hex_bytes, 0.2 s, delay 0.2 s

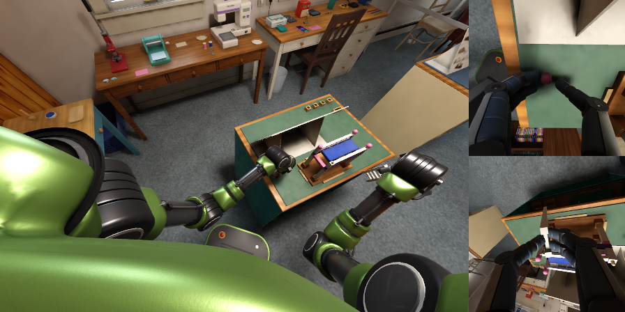R 573 561 248, 24 93 28, -93 30 -22, 2, tips 0 -10 145, 12 8 146, -12 10 146. L 236 796 342, 0 100 0, 94 0 34, 27, tips 0 22 145, 12 -21 146, -12 -22 146. Base. Camera 835, 0 87 49, 100 0 0

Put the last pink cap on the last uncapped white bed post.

800800800800800800FF9800800800800800800800800800808801804800800800CD280082F8158007E680A8007E7808800800800
